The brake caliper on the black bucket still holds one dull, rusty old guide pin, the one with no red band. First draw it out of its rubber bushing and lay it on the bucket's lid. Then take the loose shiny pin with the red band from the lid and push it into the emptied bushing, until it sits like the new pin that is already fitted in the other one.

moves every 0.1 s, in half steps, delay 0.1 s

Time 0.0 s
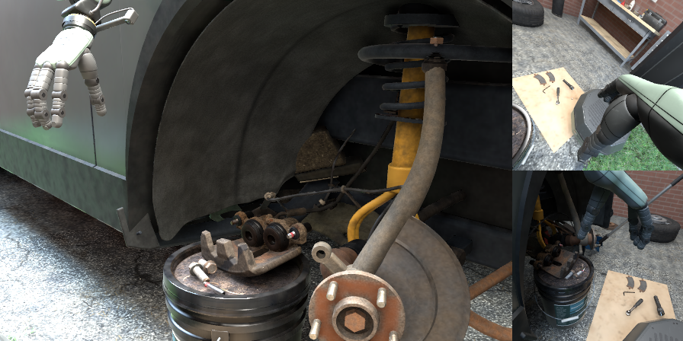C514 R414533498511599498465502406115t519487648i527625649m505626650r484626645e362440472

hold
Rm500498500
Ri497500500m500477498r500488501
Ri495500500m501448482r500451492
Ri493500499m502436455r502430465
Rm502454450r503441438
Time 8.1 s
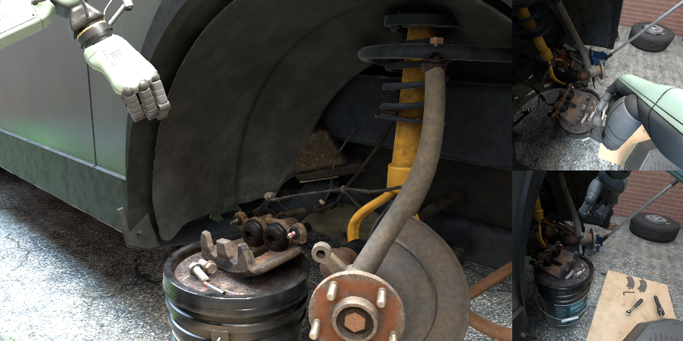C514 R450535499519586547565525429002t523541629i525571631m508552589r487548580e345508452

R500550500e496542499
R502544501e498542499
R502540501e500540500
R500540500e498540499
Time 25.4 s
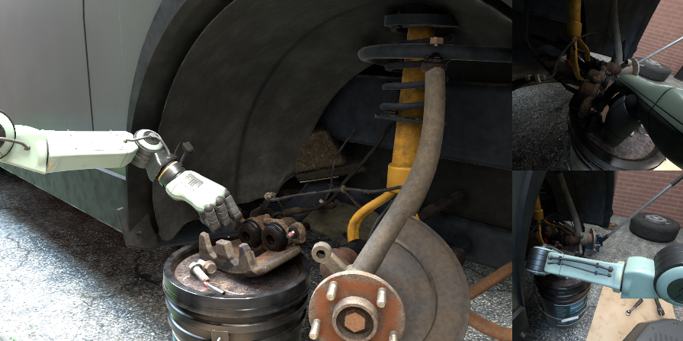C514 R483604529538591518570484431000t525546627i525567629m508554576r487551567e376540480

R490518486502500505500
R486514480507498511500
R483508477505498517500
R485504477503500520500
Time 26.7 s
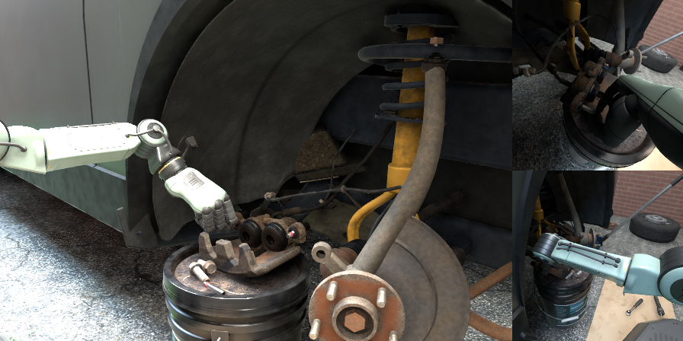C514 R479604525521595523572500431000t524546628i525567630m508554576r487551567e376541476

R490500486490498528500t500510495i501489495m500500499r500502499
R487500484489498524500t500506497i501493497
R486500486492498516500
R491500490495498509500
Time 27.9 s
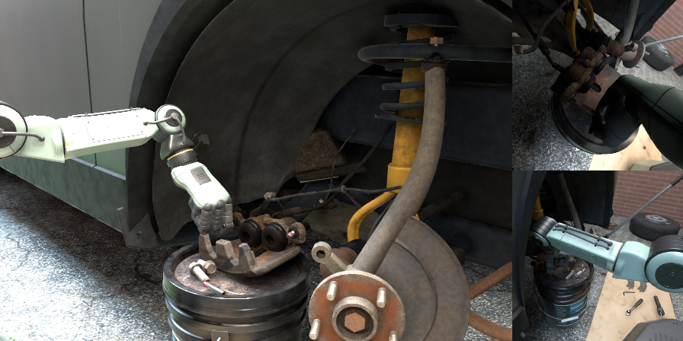C514 R475602520496599516572514432000t524546628i525567630m508554576r487552567e382538478

R506454460513514511500
R520470435504518499500t501510495i502490495
R530490411493520489500t501512493i502489493
R534502402488522485500t501513492i502487492
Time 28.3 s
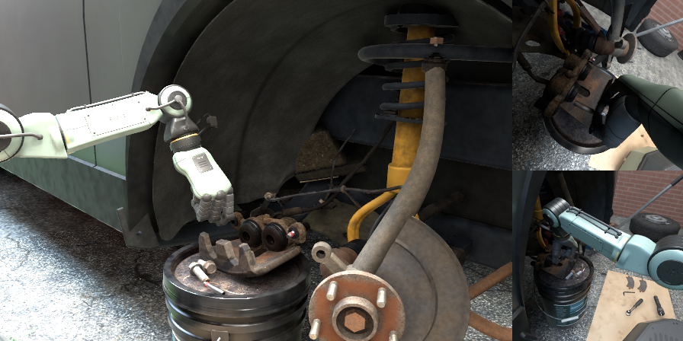C514 R476593511494597525564523426000t524546628i525567631m508554576r487552567e383539474

R538502403487524483500t501515491i502486491
R538504403487524483500t502517490i503484490
R536508407487522483500
R530520424483518483500t502518490i501483490
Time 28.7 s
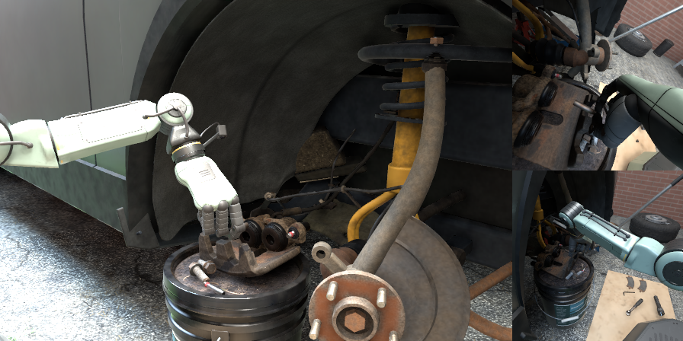C514 R484594489509598516552509415000t524546628i528567630m508554576r487552567e382540468

R524534447478516484500
R515546469471512487500
R511550487467508490500
R505548498469506491500
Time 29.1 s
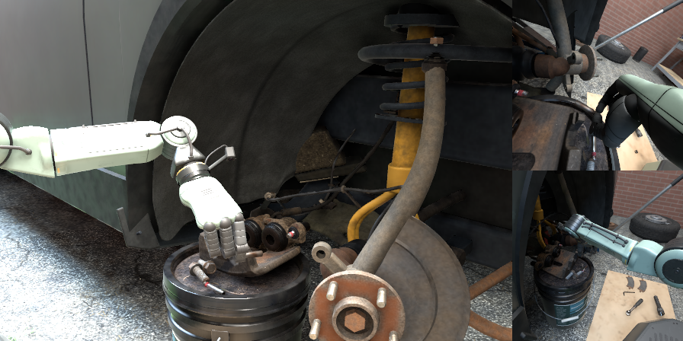C514 R490600475520598499541491409000t524546629i525567631m508554576r487552567e383540468

R504546501475504493500
R501540503483502494500
R502534501489502496500
R500530500494500498500
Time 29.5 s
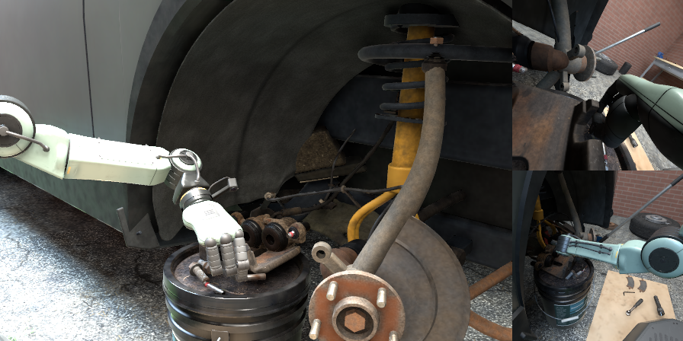C514 R491610474525595480537471412000t524546629i525567631m508554576r487552567e390535474

R502528501496500499500
R498522499
hold
hold
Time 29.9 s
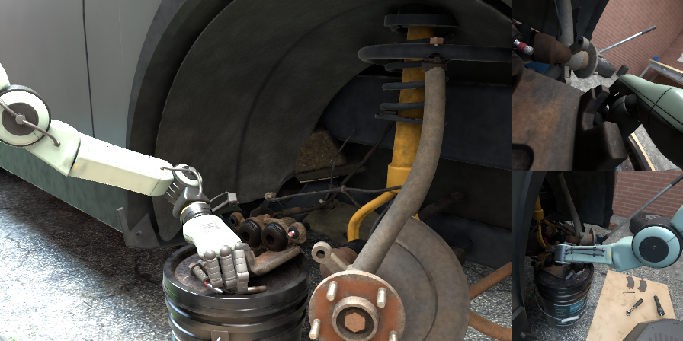C514 R491616474526593476536467413000t524546629i525567631m508554576r487552567e395531478

hold
Rt502513493i502488493
Rt501504498i501496498
Rt500499500i500501500
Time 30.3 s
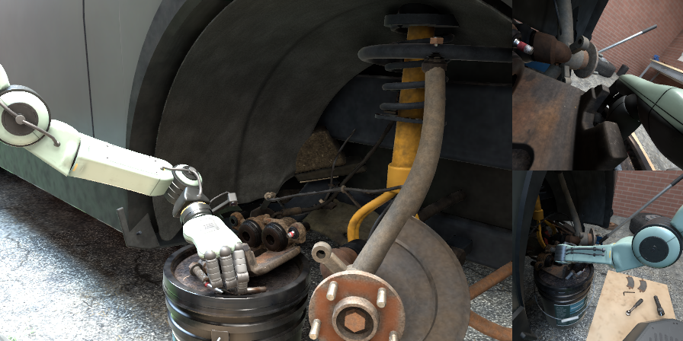C514 R491616474526594476536468412000t524546629i524567631m508554576r487552567e395531477

hold
Rt500498500i500501500
hold
Rt500496500i500502499
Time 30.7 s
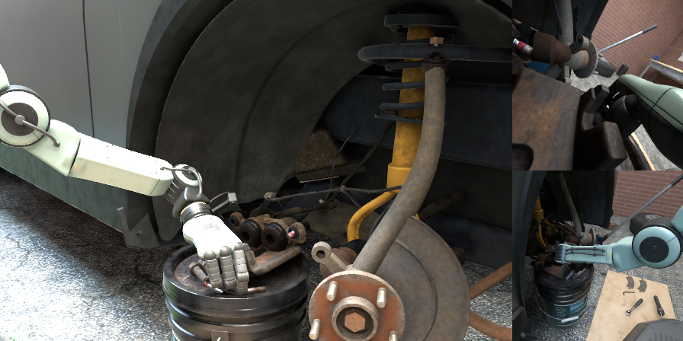C514 R491616474526594476536468412000t524545629i524569631m508554576r487552567e395531477

Rt500495500i500502499
hold
Rt500495501
R499502502
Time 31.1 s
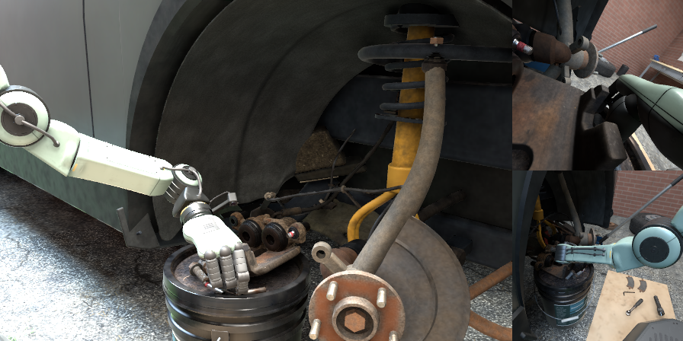C514 R491616474526594477536468412000t524543628i524571630m508554576r487552567e394532477

hold
R500500500t499496502
R500498500
R498492499504500499500
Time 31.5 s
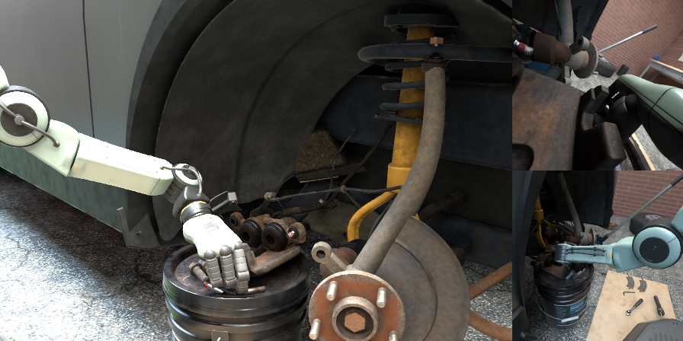C514 R491616474526594477536468412003t524540629i524571630m508554576r487552567e394532477

R498480499511498500500t500499501
R498470499515498499500t500502499m500499505r500498504
R490466509521498501500t500503499m500500507r500499506
R482470521525496503500t499503499m500500507r500499508
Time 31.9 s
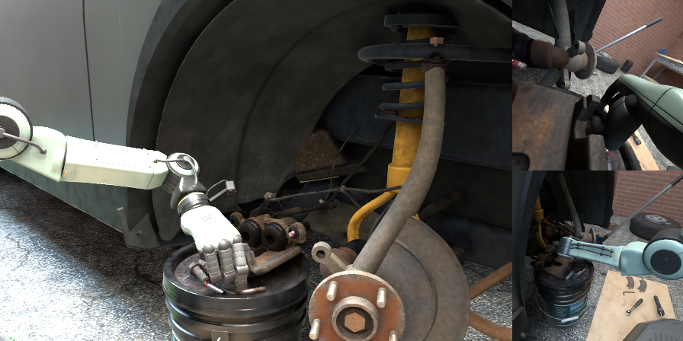C514 R490611474526595486537476410003t523540629i524571631m508553579r487550570e388536473

R472478535524494505500m500500507r500499507
R464488546523494506500m500499506r500499506
R468496546521494506500r500499504
R480500537516496504500
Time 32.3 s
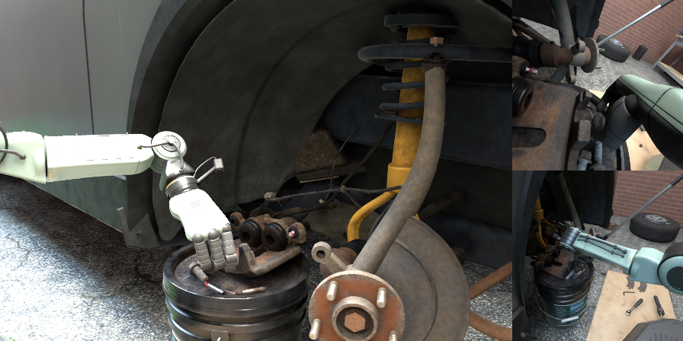C514 R484607484523597505541494409001t522542629i524571631m508553588r487549578e379541469

R494500528508498503500m500500502
R505500521
R512500519
R513500522
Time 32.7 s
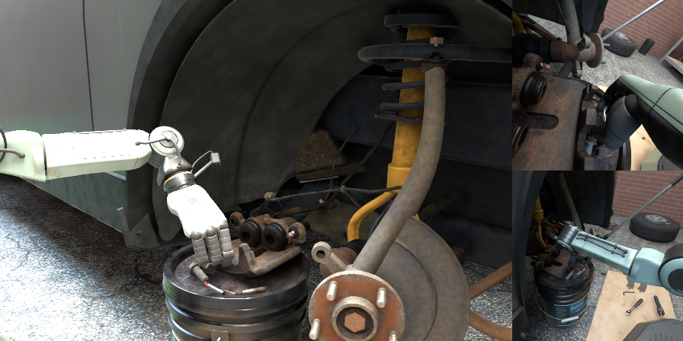C514 R483607490522597510543500410000t521543628i524571631m508552590r487549580e378542469

R516500525
R518500526t505496502
R517500523t508495503
R515500518t510494503
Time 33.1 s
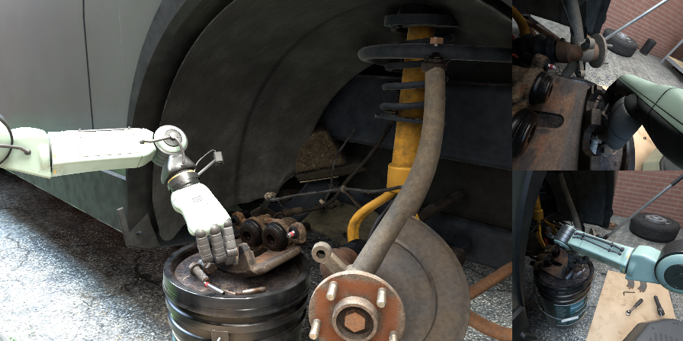C514 R484607492521597510544500410000t515546627i524571631m508552590r487549580e380540471

Rt511494503
Rt513494503
Rt514494503
R513498511t515494503
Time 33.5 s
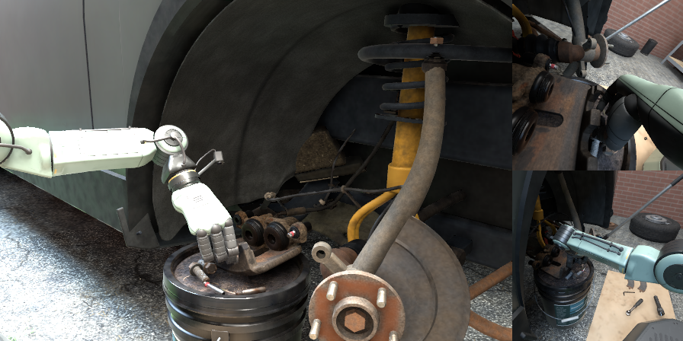C514 R484607493521597511544500410000t517543627i524571631m508552590r487549580e380540471

Rt514495503
Rt514496502
R514498509
R510498508500506500500t513498501
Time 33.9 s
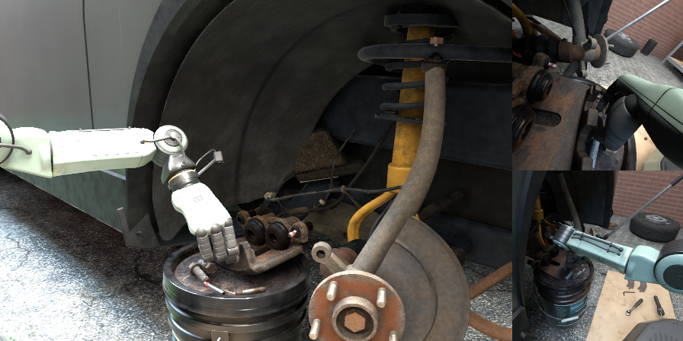C514 R484607493521597511544500410002t521541629i524571631m508552590r487549580e380540471

R500496506499512502500
R489492502499520504500
R480486497498528506500
R477480492497534508500t506498501
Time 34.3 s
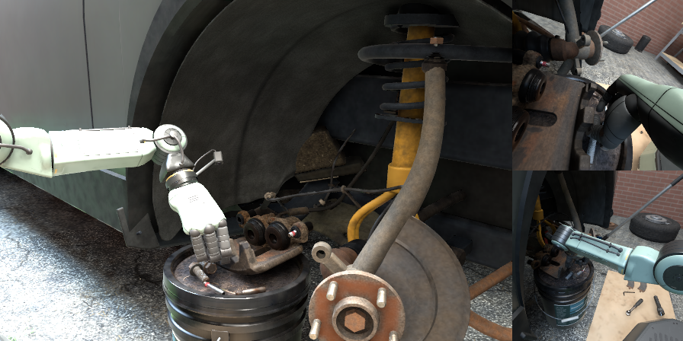C514 R481606493521597509536501407002t528541629i524571631m508552590r487549580e380540472

R485478488500536511500t505499500
R492482486502538511500t499501500
R495480485502538511500t494502499
R495480485502536511500t491502499
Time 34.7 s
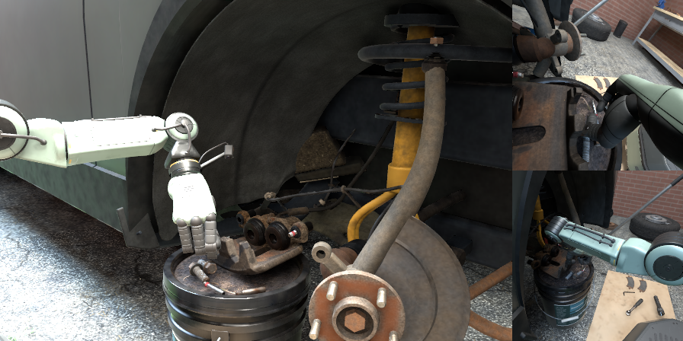C514 R477602490516599505510503401003t532540630i524571631m508552590r487549580e385537475

R497482484502536511500t492502499
R500484483502536511500
R502486484501534509500
R501490485501534504500
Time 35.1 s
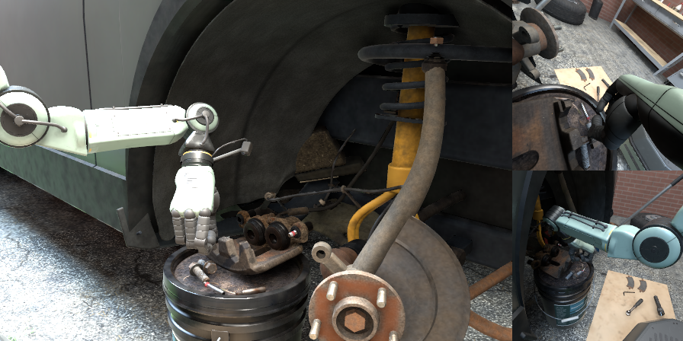C514 R476598486510599503482505402001t523542629i524571631m508552590r487549580e394532477

R502494490499536502500
R503498492500536500500
R503498492499536497500
R503498492499536497500
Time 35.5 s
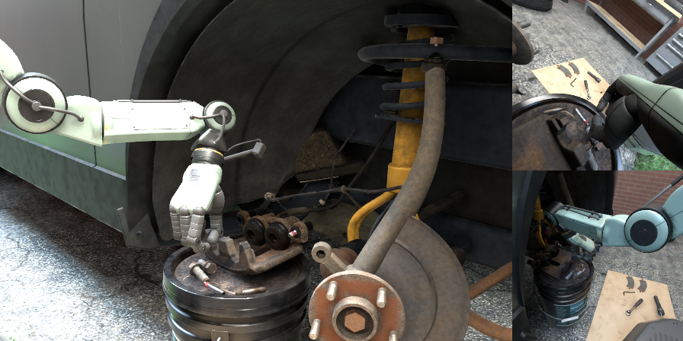C514 R477597484510599501456505410001t523542629i524571631m508552590r487549580e403526478

R505498493499536497500
R505498491498534499500
R505500493498532499500
R504500495501526498500
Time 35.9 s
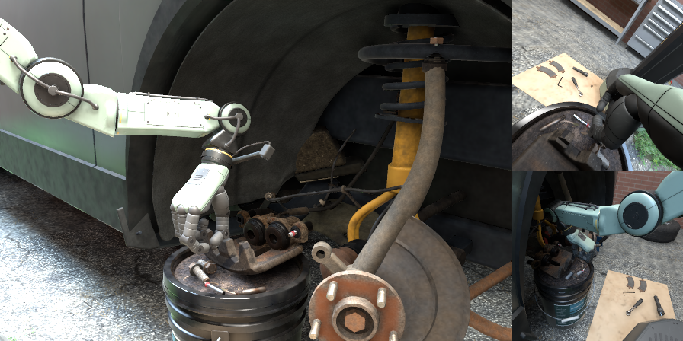C514 R478597482512599496434505425001t523542629i524571631m508552590r487549580e410519479

R504500495501520498500
R502500494500514500500
hold
R500500500500502500500
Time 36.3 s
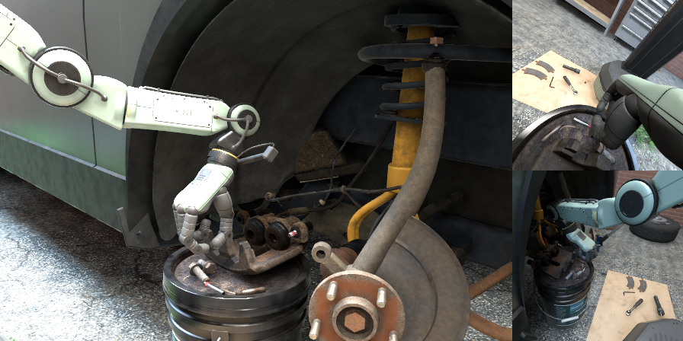C514 R478597481512599494424505435001t523542629i524571631m508552590r487549580e415514478

hold
hold
hold
R500504500
R500514500e500514500
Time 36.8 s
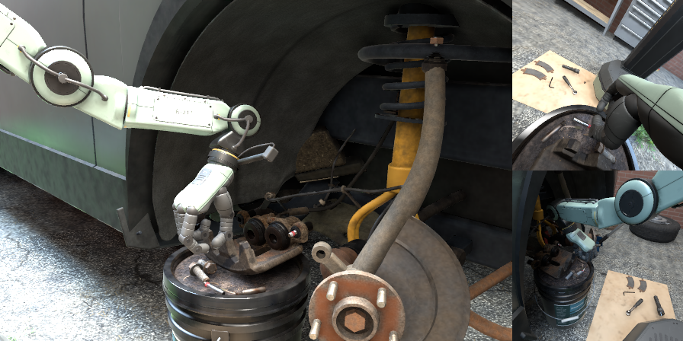C514 R478597481512599494424505436001t523542629i524571631m508552590r487549580e415514478

R500530500e500532500
R500544500e502538501
R502552501e508532503
R502546501e504536501
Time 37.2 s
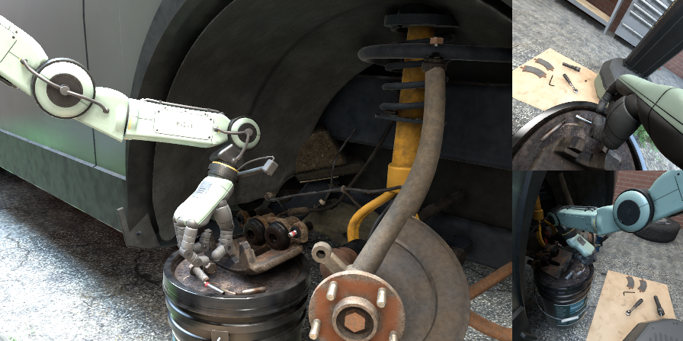C514 R478605481512599494424505436001t523542629i524571631m508552590r487549580e416519479

R500540500e500542500
R500536500e496544499
R500526500e494548498
hold
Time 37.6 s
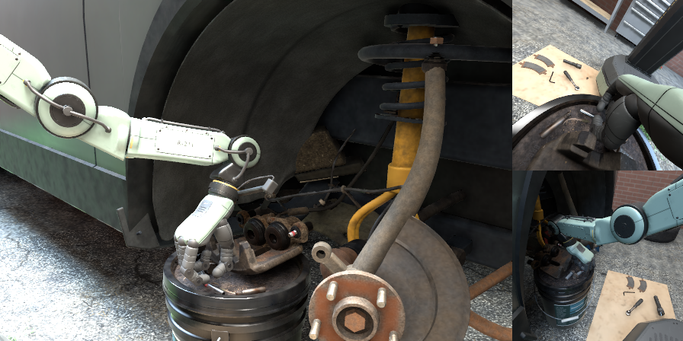C514 R478613481512599494424505436001t523542629i524571631m508552590r487549580e416528479

hold
hold
hold
hold
R502504501
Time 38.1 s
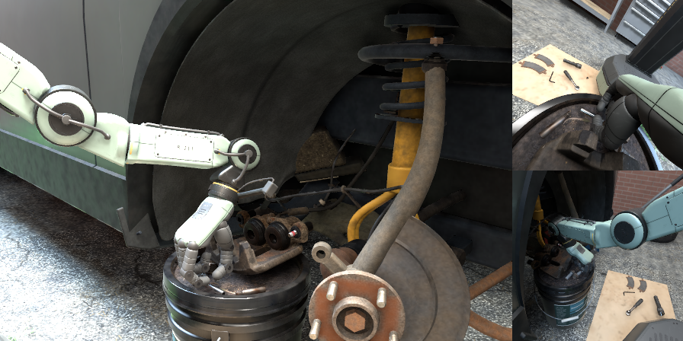C514 R478614481512599494424505436001t523542629i524571631m508552590r487549580e415531478

R502508501501502498500
R499510502501504498500
R499510502503504499500
R501510503
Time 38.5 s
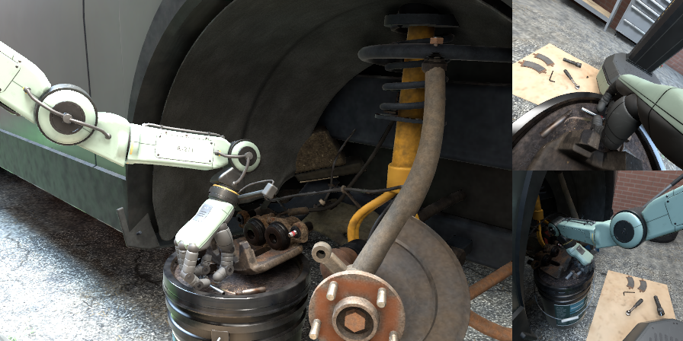C514 R478615481513599494423506436001t523542629i524571630m508552590r487549580e416531479

R502512501
R500514500
R500514500501500498500i499501502
R500514500i499502503
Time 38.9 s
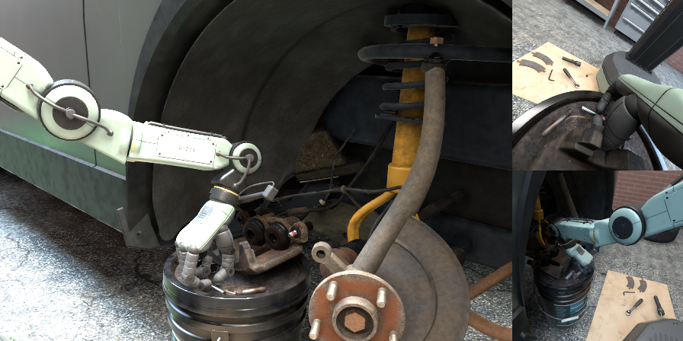C514 R479616482513599495422507438000t523542629i525570629m508552590r487549580e417529479

R500514500
Ri499503504
hold
Ri499504505
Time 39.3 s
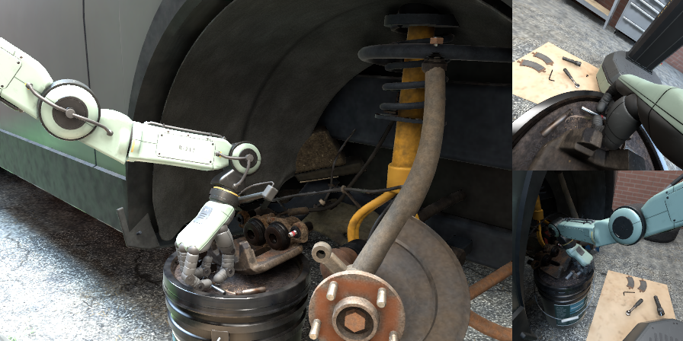C514 R479616482513599494422507438000t523542629i525569628m508552590r487549580e417529479

Ri499504503
R497508497t500499500i499505502
R497502497t500497500i499507501
R497496497
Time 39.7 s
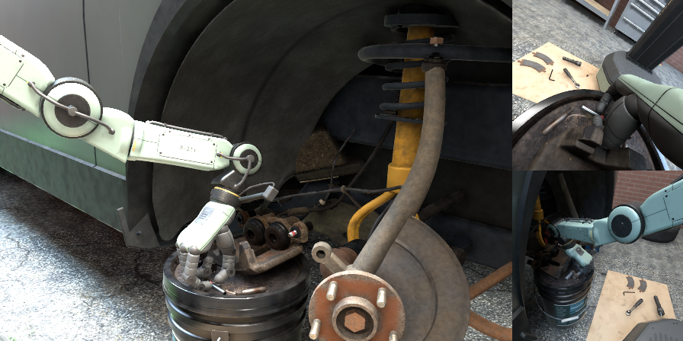C514 R479616482513599494422507437000t523542629i524570632m508552590r487549580e418528479

R499498497i499508501
R499506497
R498510499
R498514499i499505501
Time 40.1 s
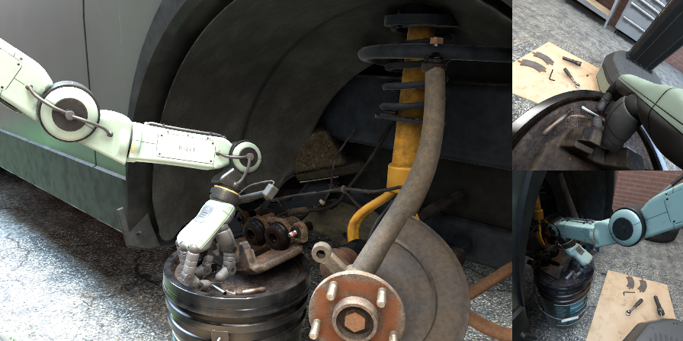C514 R479616482514599495422507438004t523539629i524573631m508552590r487549580e417529479

hold
Ri499504501
R497512497
hold
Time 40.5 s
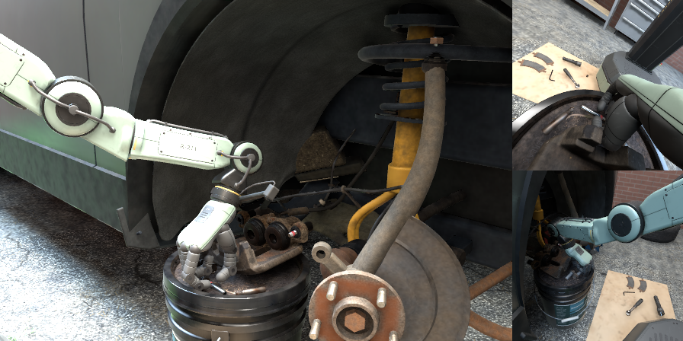C514 R479616482513599494422507437005t523539629i524574631m508552590r487549580e418527480

hold
R499514497t500502500i500500501
Rt500501499i500499499
Rt500507497i501494497m500500497r500500498
Rt501513494i502489495m500499496r500500496
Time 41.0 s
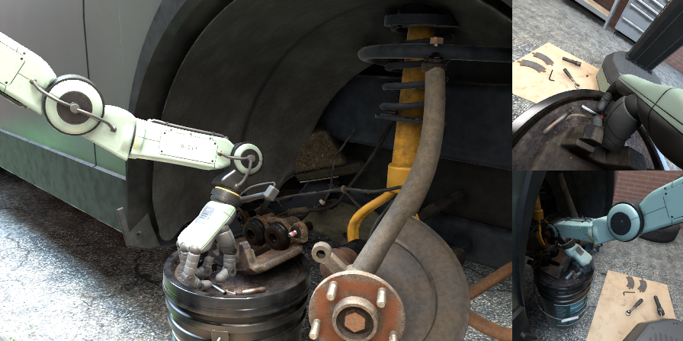C514 R479616482513599494422506438002t523540628i524572629m508552590r487549580e419527480

R501510498t502516492i503487493
Rt502514493i502488494m500500496r500500496
Rm500500496r500500497
Rt501513494i501489496m500500496r500500497
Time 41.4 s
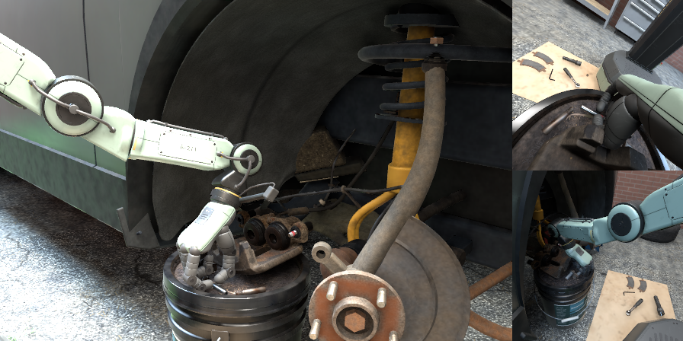C514 R479617482513599495422507438000t523543628i525569628m508552584r487549575e418527480

Rt502514492m500500496r500501497
Rt502517490m500500496r500501497
R499506497t502518489m500500496r500501497
R499506497t502516491i501493499m500501497r500501497
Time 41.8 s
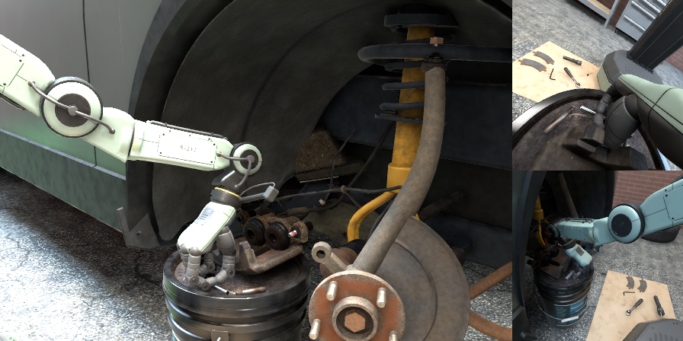C514 R480617482514599495422508438000t523546627i526562624m508552579r487550571e418528479

R497504497t502515492
R497500497m500502498r500501498
R497498497t502516492i501491497r500501499
Ri502490496
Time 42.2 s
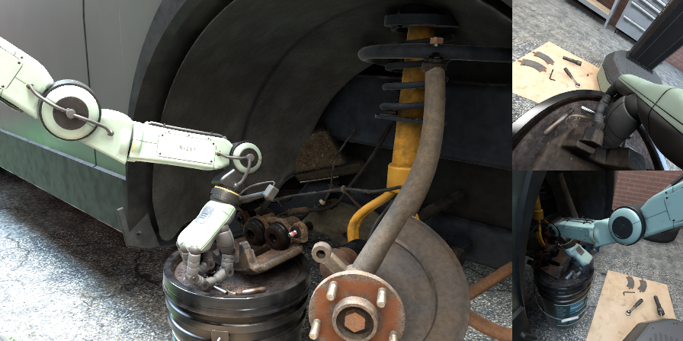C514 R479616482514599495422508438000t523548627i526562626m508554576r487551568e417529479

Rt499496502i497502504m499498514r500497512
R498502499t500499501i496503503
Rt501503499i500500501m500499509r500499508
Ri500499500m500501500r500501499
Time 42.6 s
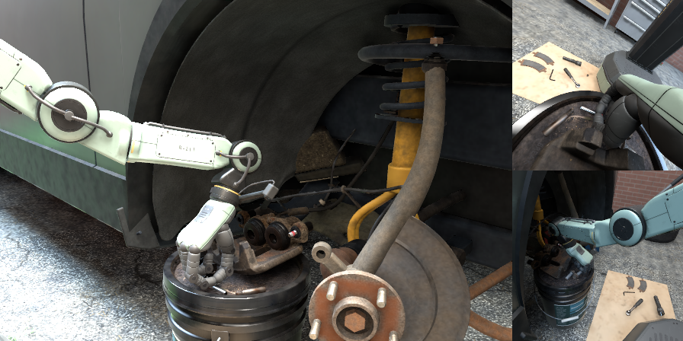C514 R479615482514599495422508438000t522547629i525563628m508552588r487548578e417530479

Rt501505498m500500497
Rt501505498i500498500m500500497r500500497
R501504503t501506497i500497499m500500497r500500498
Rm500501497r500500498
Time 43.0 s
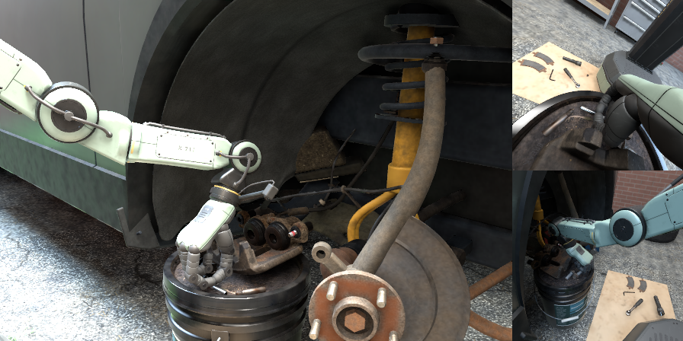C514 R479615482514599495422508438000t522548628i525563628m508552585r487549576e417530479

Rt501506497m500500497r500501497
Rt501502499i500501501m500500496r500500497
R500500500t501501499r500501497
Ri500502501m500500499r500501499
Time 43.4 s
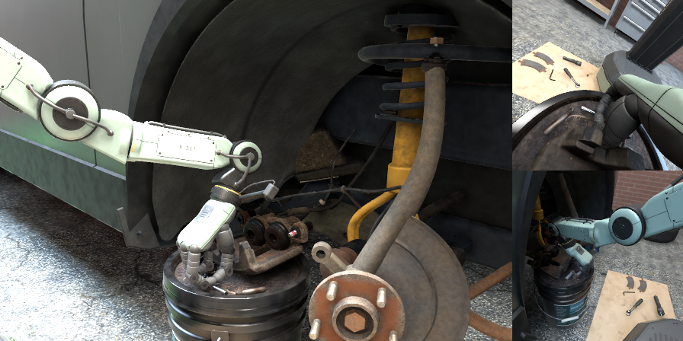C514 R479615482514599495422508438000t522548628i525563628m508552581r487549572e417529479

Rt500501499i500501501
R500502500m500500501r500500501
Rm500500501r500499501
Rm500500501
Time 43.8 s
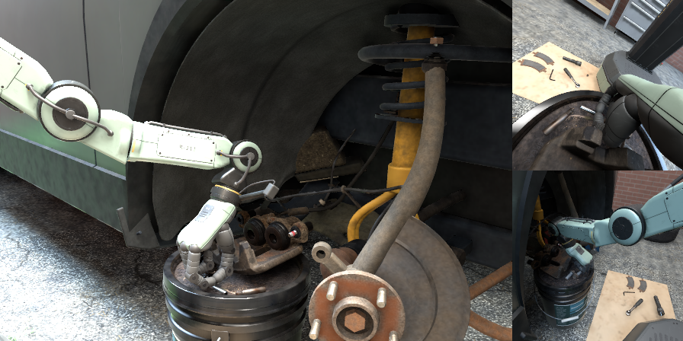C514 R479615482514599495422508438000t522548628i526564629m508552581r487550572e417529479

Ri500500501r500500501
R502504501m500500501
hold
R503506503i499500501
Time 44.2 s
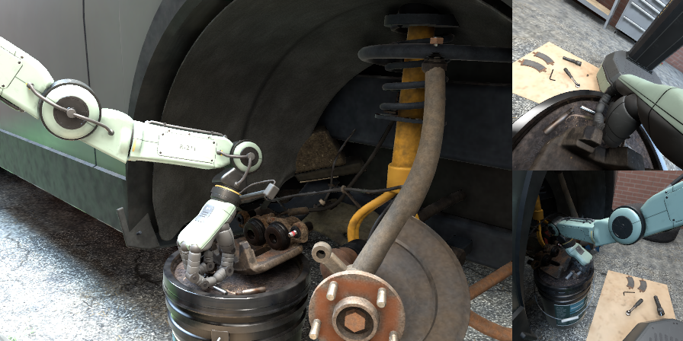C514 R480615482514599495422507438000t522548628i526564629m508552582r487550573e417529479

R505506504
R507506505
R503506503
R503506503t501502499
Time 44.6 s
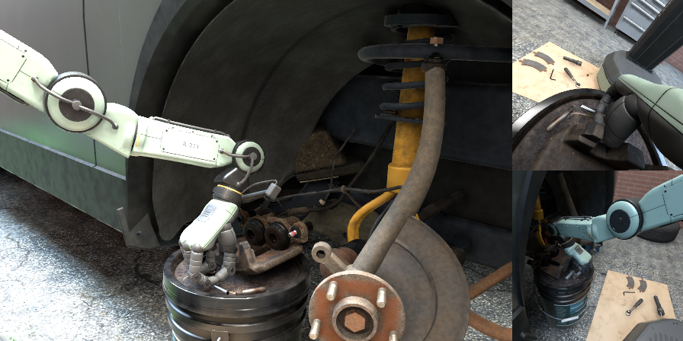C514 R481615483514599495422508438000t522547628i525563628m508552582r487550573e420526480

R503506503
R503504503
R503500503t501504499i500499501
R502496501t501505498i500497500m500501498r500500498
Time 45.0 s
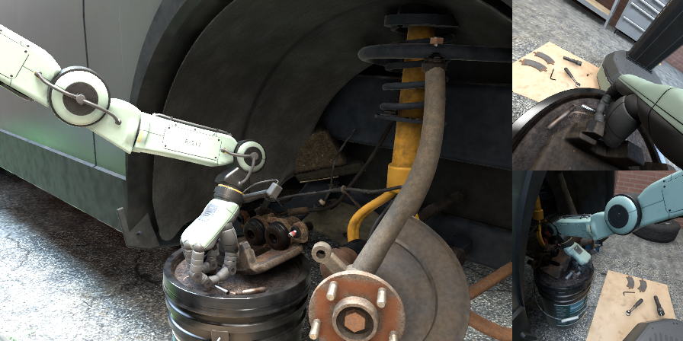C514 R481615484514599495422507438000t522548628i525564628m508552582r487550573e421523481

R499490497499498502500i500498500m500500496r500501497
R497490497497498503500t500500499i500500501r500501497
Rm500500499r500500499
Rm500500502r500499501
